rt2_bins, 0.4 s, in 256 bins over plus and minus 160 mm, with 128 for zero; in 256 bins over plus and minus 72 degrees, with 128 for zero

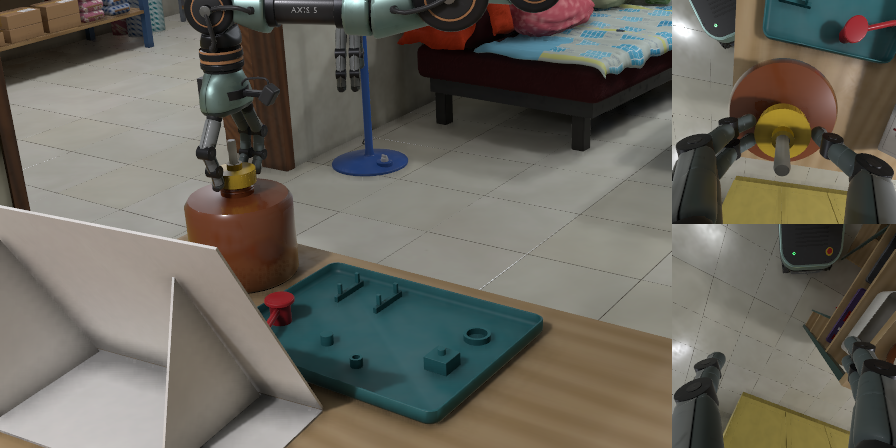R 487 -203 200, 0 0 -100, 0 100 0, 126, tips 0 -75 146, 12 74 147, -12 74 147. L 613 176 159, 1 0 -100, 37 93 0, 60, tips 0 39 146, 12 -39 147, -12 -38 147. Base. Camera 237 1530 645, 16 -91 -38, -99 -14 -7

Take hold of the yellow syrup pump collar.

0 128 128 128 128 128 128 0 128 128 128 128 128 128 128 128 128 127 128 128 128 128 213 133 128 128 128 128 128 127 128 128 128 128 128 128
